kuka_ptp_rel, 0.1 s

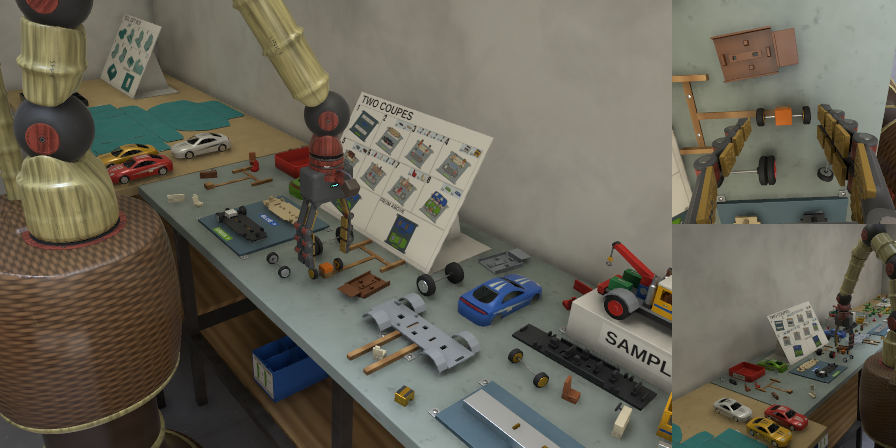R joints 32 11 33 106 0 31 -122, 433 -247 59, -1 1 -100, -100 -1 1, 80. Torso joints 189. Base. Camera -158 -1096 647, 52 72 -46, 81 -58 1

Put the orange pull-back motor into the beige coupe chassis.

PTP_REL {A1 -0.03, A2 0.47, A3 0.33, A4 -0.18, A5 0.01, A6 -0.61, A7 0.02}
